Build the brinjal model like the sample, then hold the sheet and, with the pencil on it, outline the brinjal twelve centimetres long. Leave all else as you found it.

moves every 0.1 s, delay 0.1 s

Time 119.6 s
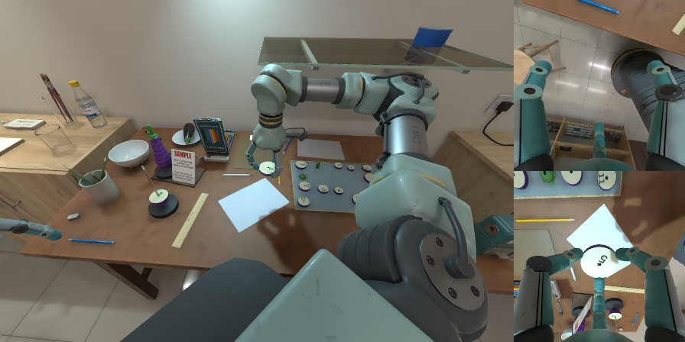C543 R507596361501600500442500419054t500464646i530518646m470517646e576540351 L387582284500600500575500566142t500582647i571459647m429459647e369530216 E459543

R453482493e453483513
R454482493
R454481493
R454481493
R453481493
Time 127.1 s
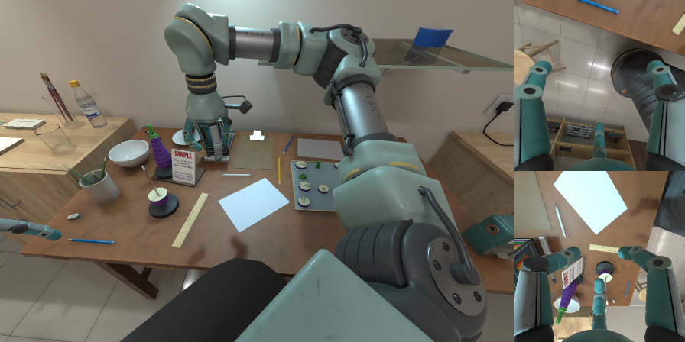C543 R474572354500600500442500418064t500460646i534520647m465520647e542522356 L387582284500600500575500566142t500582647i571459647m429459647e369530216 E459543

R575504502
R574507501
R573511501
R573515500
R572518500
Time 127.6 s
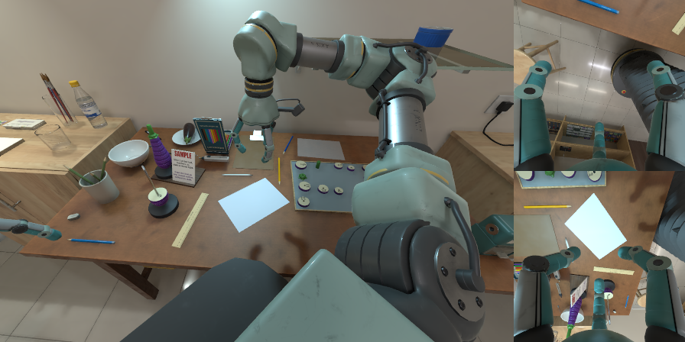C543 R503575355500600500442500418064t500460646i534520647m465520647e570528352 L387582284500600500575500566142t500582647i571459647m429459647e369530216 E459543

R571521500
R571522500
R570524500
R570525499
R569526499
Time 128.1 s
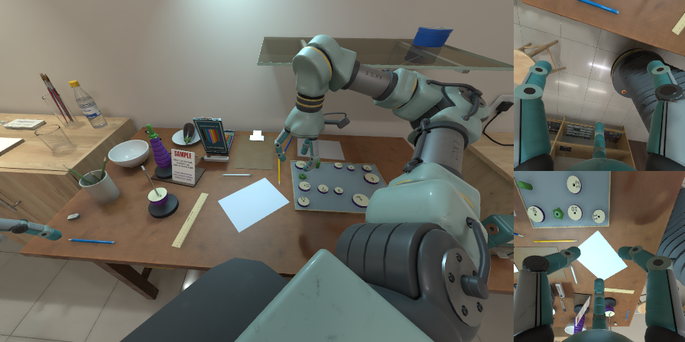C543 R531584355499600500442499418064t500460646i534520647m465520647e595543340 L387582284500600500575500566142t500582647i571459647m429459647e369530216 E459543

R568527499
R568528500
R568530500e535525449
R568530500e535512445
R568531500e532505444
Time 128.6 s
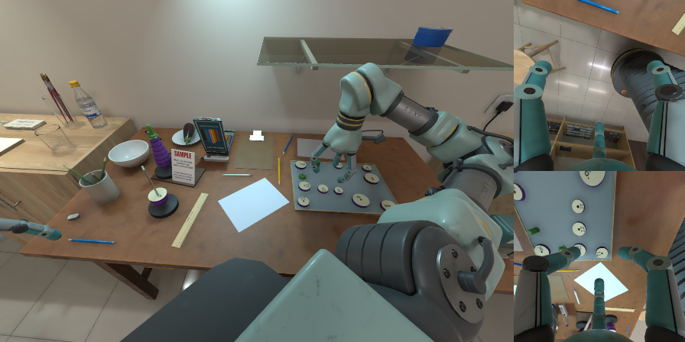C543 R558596356499600499442499418064t500460646i534520647m465520647e612560322 L387583284500600500575500566142t500582647i571459647m429459647e368530216 E459543

R567533500e527504447
R564535500e521508452
R561539500e515512459
R555541499
R540540499
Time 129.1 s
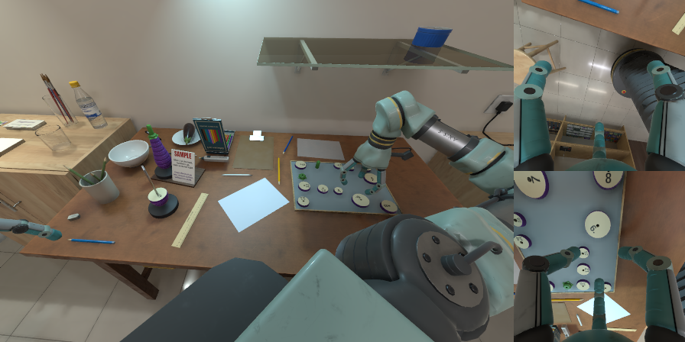C543 R583610356499600500442499418064t500460646i534520647m465520647e622563301 L387583284500600500575500566142t500582647i571459647m429459647e368530216 E459543

R525534498
R511523499
R504511499
hold
hold
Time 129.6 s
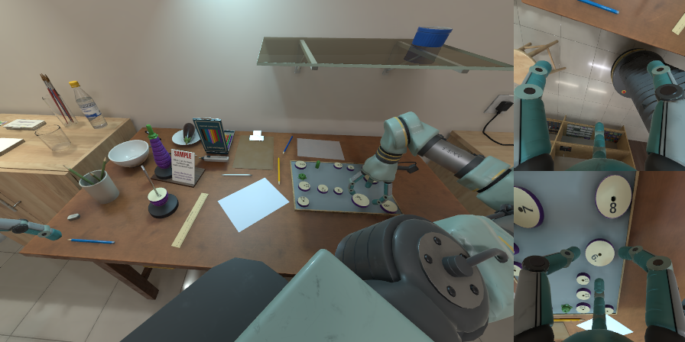C543 R592621356500600500442500418064t500460646i534520647m465520647e624567294 L386582284500600500575500566142t500582647i571459647m429459647e368530216 E459543

hold
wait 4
R498498498
hold
hold
hold
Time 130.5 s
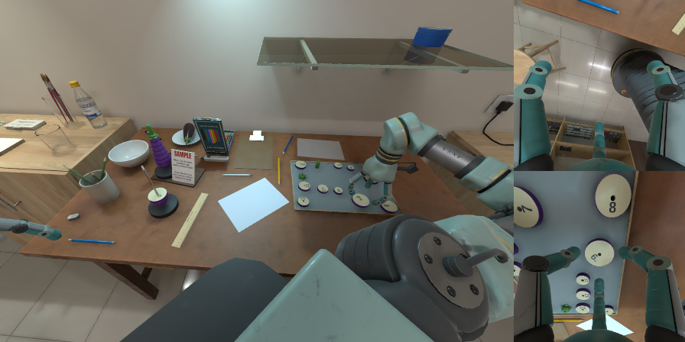C543 R591621356500600500442500418064t500460646i534520647m465520647e624568294 L387582284500600500575500566142t500582647i571459647m429459647e368530217 E459543

hold
R499506499
R498514498t500504500i497498500m504498500
R498519498t500503500i496498499m504498499e498512499
R499518498t500504499i494496498m506497498
R499513499t500501500i498499500m502499500
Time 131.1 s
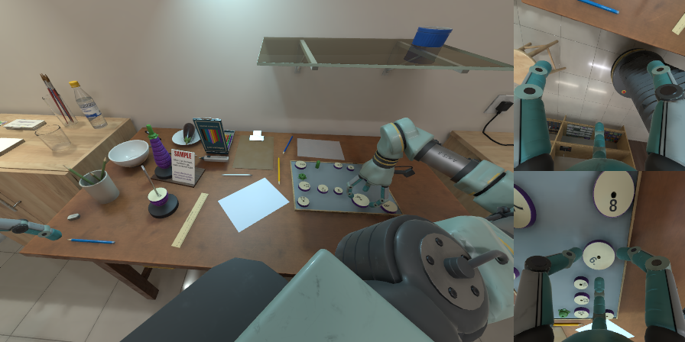C543 R591625356500600500442500419057t500463646i532518646m468518646e624569294 L387582284500600500575500566142t500582647i571459647m429459647e368530217 E459543

R500509499t500504499i496498499m505497499
R500508499t500501500i499499500m501499500
R500508499t500500501i502501501m498501501
Rt500498501m497502501
Ri502501501
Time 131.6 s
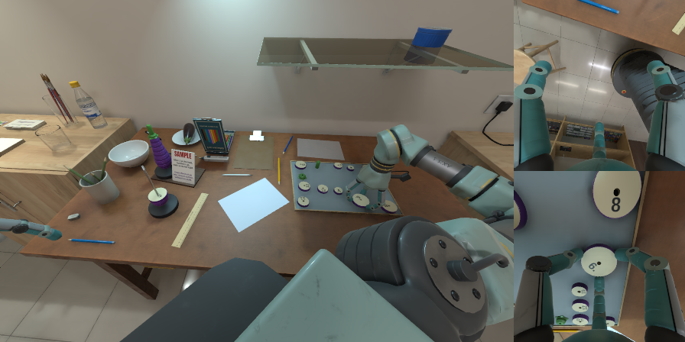C543 R591630356500600500442500418054t500464647i531518646m471517646e623572294 L387583284500600500575500566142t500582647i571459647m429459647e368530217 E459543

Rt500502500i499500500m501500500
Rt500505499i495497499m504498499
hold
Rm504497499
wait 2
R500498499
R500494499
R500489499
R500482499
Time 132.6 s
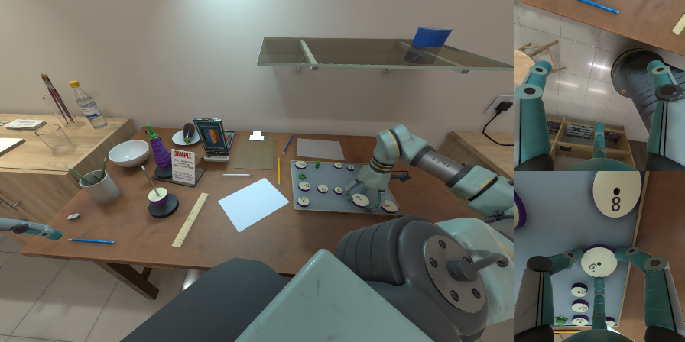C543 R591629356500600500442500418053t500465647i530517646m471517646e623572294 L387583284500600500575500566142t500582647i571459647m429459647e368530217 E459543

R497472498
R493464498e500487508
R482463498e498488514
R471466498
R461471498
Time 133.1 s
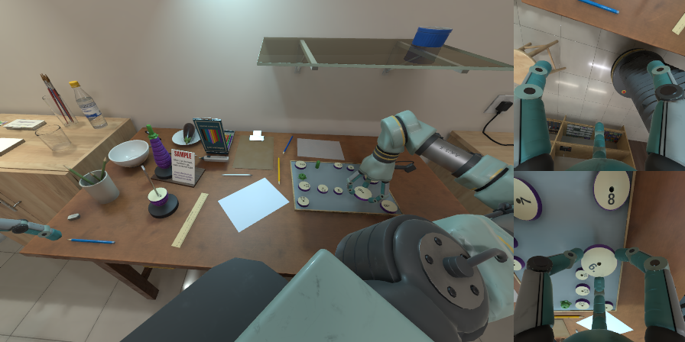C543 R588618356500600500442500419052t500465647i530517646m471516646e624567295 L387582284500600500575500566142t500582647i571459647m429459647e368530217 E459543

R457473498
R455475498
R455476498
R454476498
R454476498e483491537
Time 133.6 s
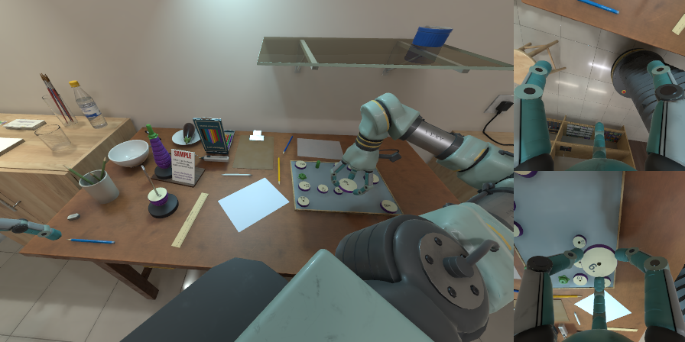C543 R571608356500600500442500419052t500465647i530517646m471516646e621563306 L387582284500600500575500566142t500582647i571459647m429459647e368530216 E459543

R454477498e481490538
R454477498e478488539
R454478498e476485539
R454478498
R454478498
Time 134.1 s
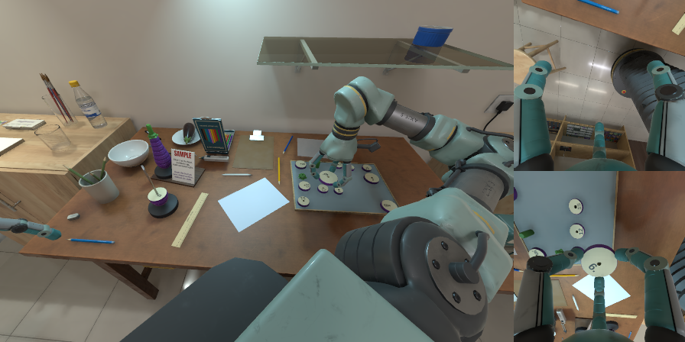C543 R553600355500600500442500418052t500465647i530517646m471516646e613559320 L387582284500600500575500566142t500582647i571459647m429459647e368530216 E459543

R453479498
R453479498
R453479498
R453480498
R453480498
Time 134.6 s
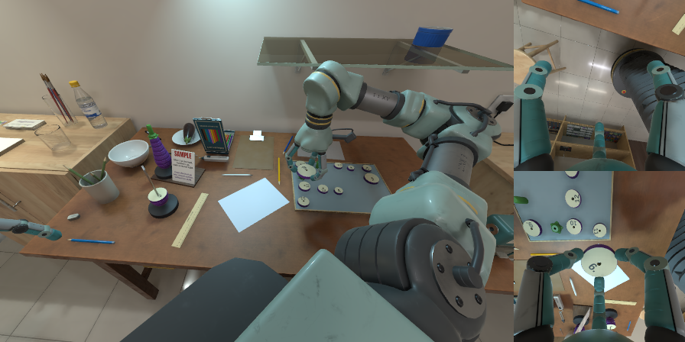C543 R535592355501600500442500418052t500465647i530517646m471516646e602550335 L387582284500600500575500566142t500582647i571459647m429459647e368530216 E459543

R453481497
R452481497
R452481496
R452481497
R452481497e454478521
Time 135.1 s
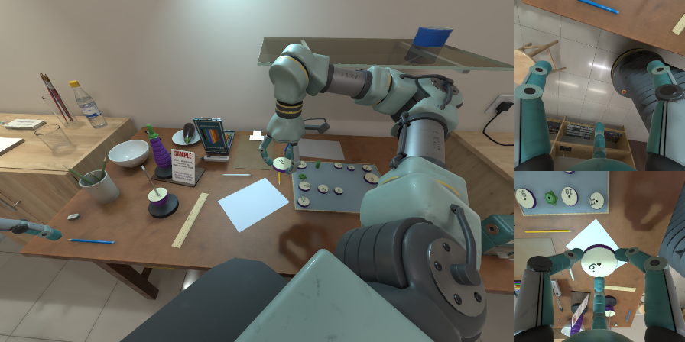C543 R516586355501600500442500418052t500465647i530517646m471516646e586540346 L387582284500600500575500566142t500582647i571459647m429459647e369530216 E459543

R452482497e454477518
R452482497
R452483496
R452483496
R452485497
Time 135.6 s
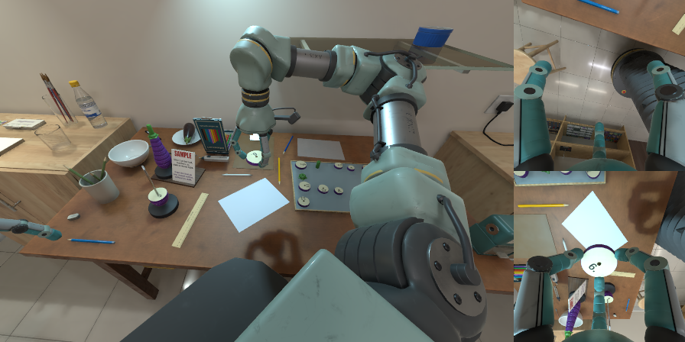C543 R497579354501600500442500418052t500465647i530517646m471516646e569531353 L387582284500600500575500566142t500582647i571459647m429459647e369530216 E459543

R451486497
R451487497
R451488497
R451489497
R451490497
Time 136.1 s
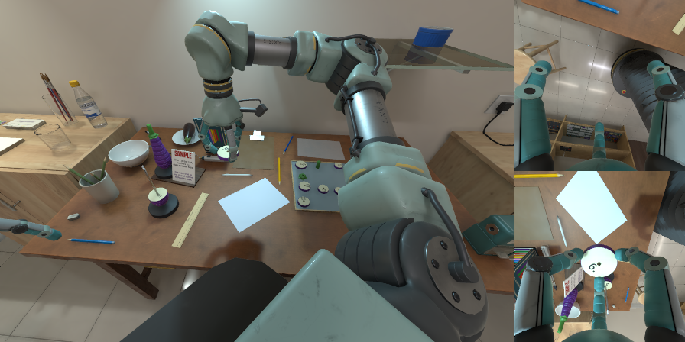C543 R478574354501600500442500418052t500465647i530517646m471516646e549526356 L387582284500600500575500566142t500582647i571459647m429459647e369530216 E459543

R450491497
R450492497
R450493497
R450494497
R451495498
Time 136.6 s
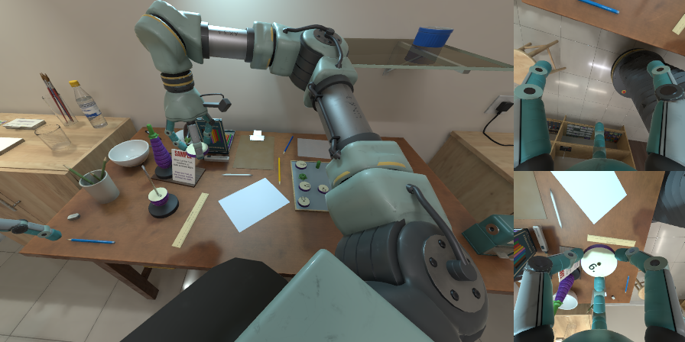C543 R458571353501600499442500418052t500465647i530517646m471516646e530522356 L387582284500600500575500566142t500582647i571459647m429459647e369530216 E459543

R451497498
R451499498
R450501497
R450503497
R451505497
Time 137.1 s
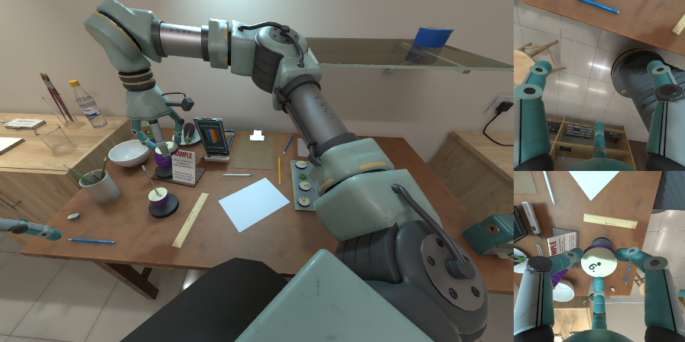C543 R439571352501600499442500418052t500465647i530517646m471516646e511521351 L387582284500600500575500566142t500582647i571459647m429459647e369530216 E459543

R453507497
R458512497
R466518497m504498499
R477523498
R488524499501500501500
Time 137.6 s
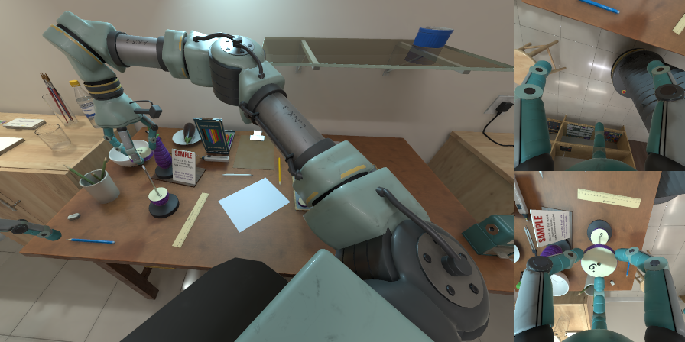C543 R421576352501600499442500418052t500465647i530517646m471517646e492524344 L387582284500600500575500566142t500582647i571459647m429459647e369530216 E459543

R496519499
hold
hold
hold
hold
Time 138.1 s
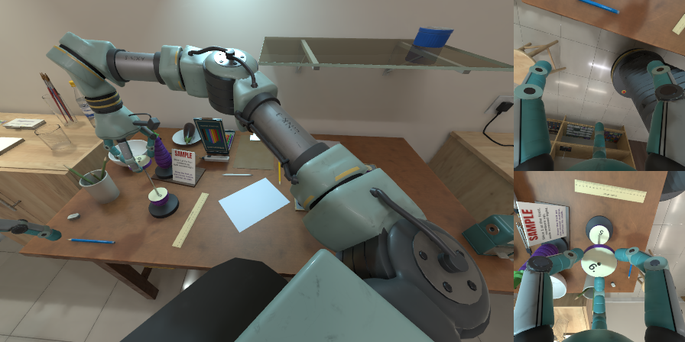C543 R419582351500600500442500418052t500465647i530517646m471517646e489528343 L387582284500600500575500566142t500582647i571459647m429459647e369530216 E459543

hold
hold
R503499500
hold
R503499500
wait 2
R502502500
R503506500
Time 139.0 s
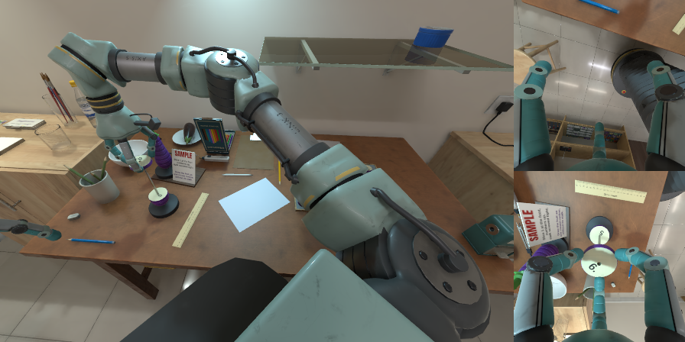C543 R419582352500600500442500418052t500465647i530517646m471517646e490528343 L387582284500600500575500566142t500582647i571459647m429459647e369530216 E459543

R503511500
R503515499
R502526499
R502537499
R501547499
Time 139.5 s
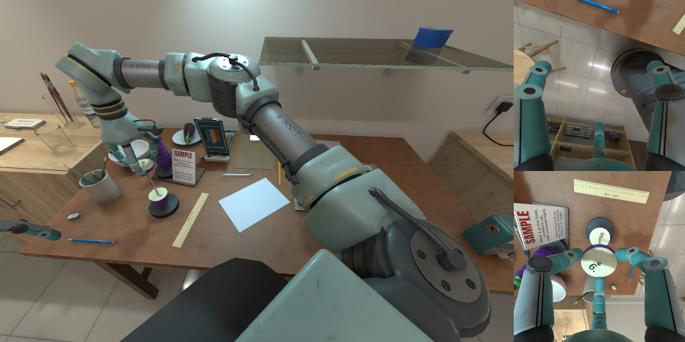C543 R420587352500600500442500418052t500465647i530517646m471517646e490531345 L387582284500600500575500566142t500582647i571459647m429459647e369530216 E459543

R502552500
R502547500
R502538499t500503499i497498499m503498499
R501524499t500501500i499499500m501499500
Rt500499500i501500500m499500500
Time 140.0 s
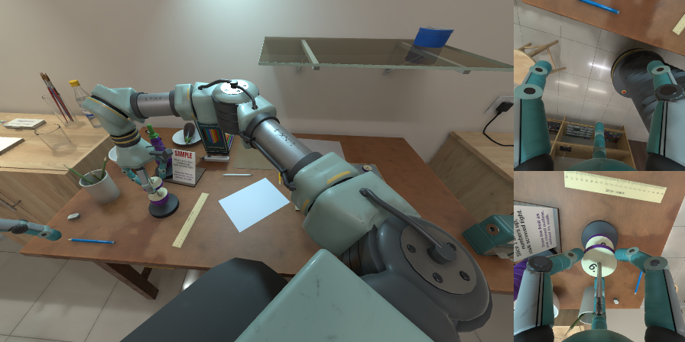C543 R420605352500600500442500418052t500465646i530517646m471517646e491543347 L387582284500600500575500566142t500582647i571459647m429459647e369530216 E459543

Rt500498500i502501500m498501500
Rt500497500i503502500m497502500
Rm497502500
hold
Rt500499500m498501500
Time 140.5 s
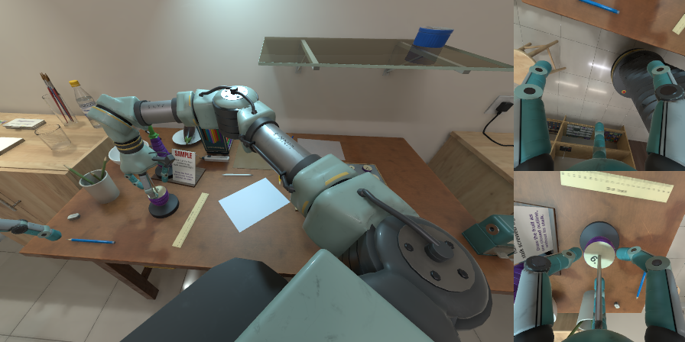C543 R420608352500600500442500419059t500462647i532519646m468519646e490545347 L387582284500600500575500566142t500582647i571459647m429459647e369530216 E459543

Ri501500500
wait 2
R502487499
R503475499
R507456500
R513444500
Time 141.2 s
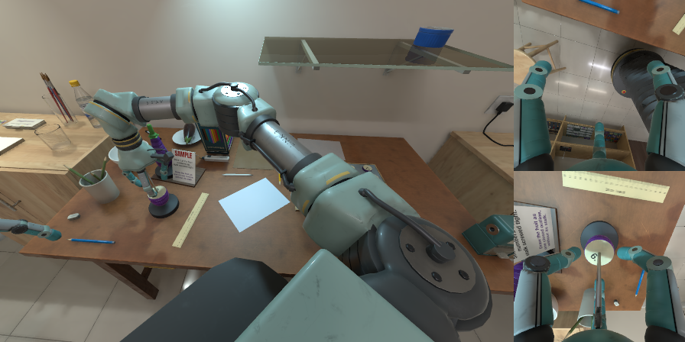C543 R420604352500600500442500419062t500461647i534519646m467520646e491543347 L387582284500600500575500566142t500582647i571459647m429459647e369530216 E459543

R522436499
R532435499
R544441499
R554450499
R563462498
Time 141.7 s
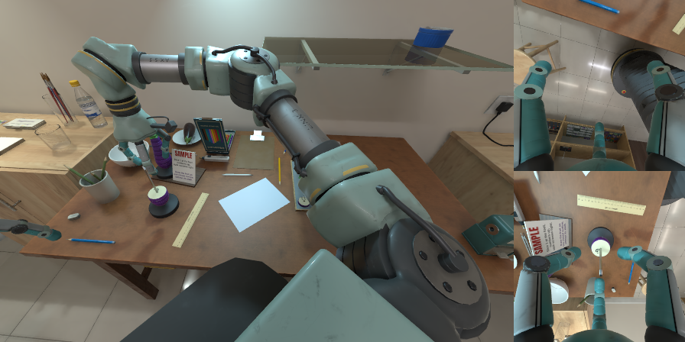C543 R430581352500600501442500418062t500461647i534519646m467520646e499529349 L387582284500600500575500566142t500582647i571459647m429459647e369530216 E459543

R569473498
R574483498
R575491498
R576496498
R576499498
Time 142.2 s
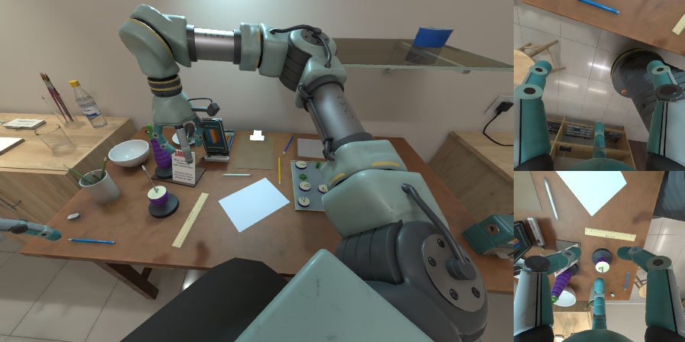C543 R457573351499600501442500418062t500461647i534519646m467520646e524522355 L387582284500600500575500566142t500582647i571459647m429459647e369530216 E459543

R576499498
R576500498
R575503499
R574507500
R573514502
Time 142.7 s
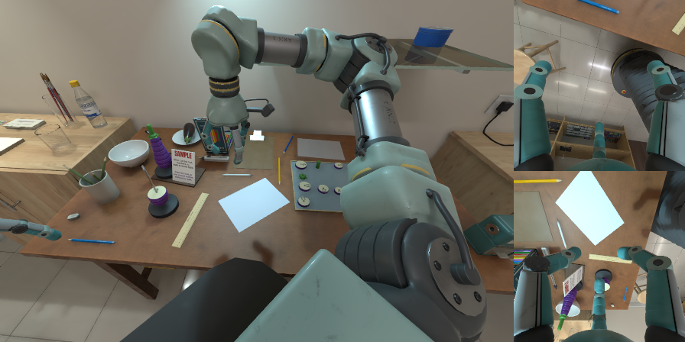C543 R486573351499600501442500418062t500461647i534519646m467520646e553525356 L387582284500600500575500566142t500582647i571459647m429459647e369530216 E459543

R572519504
R570524506
R569527508
R567529508
R567530508
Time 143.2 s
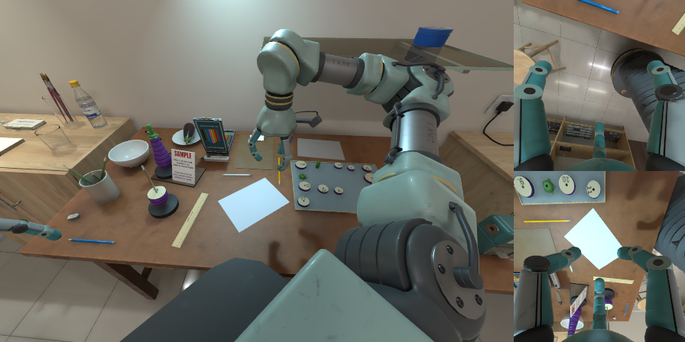C543 R514582353499600500442500418062t500461647i534519646m467520646e581535348 L387582284500600500575500566142t500582647i571459647m429459647e369530216 E459543

R567531508
R567531509
R567531510
R567531511
R566530512
